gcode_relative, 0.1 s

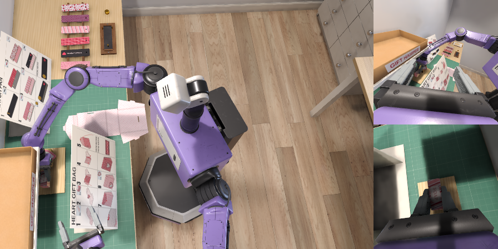R 641 -174 91, 20 51 -84, 93 -37 0, 29. L 518 118 460, 2 -97 -26, -100 -2 0, 94. Base. Camera 340 331 1638, -23 -28 -93, -89 45 9

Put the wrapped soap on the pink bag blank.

T1 G91 G1 X-9.5 Y-14.5 Z13.3 A2.7 B-2.3 C1.4 S21.5
